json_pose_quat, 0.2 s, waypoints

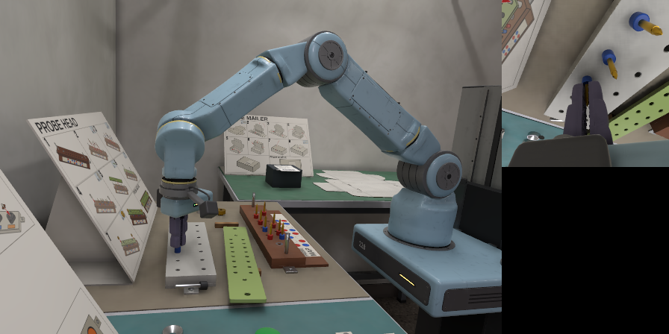R 667 90 48, 0 0 -100, -71 -70 0, 4. Base. Camera 680 713 306, -22 -96 -17, -97 22 7
{"arm": {"position": [0.667, 0.090, 0.048], "rotation": [0.001, 0.923, -0.384, 0.000], "gripper": 0.004}, "base": [0.000, 0.000, 0.000]}

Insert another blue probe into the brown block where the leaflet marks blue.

{"arm": {"position": [0.666, 0.090, 0.060], "rotation": [0.000, 0.923, -0.384, 0.000], "gripper": 0.000}}
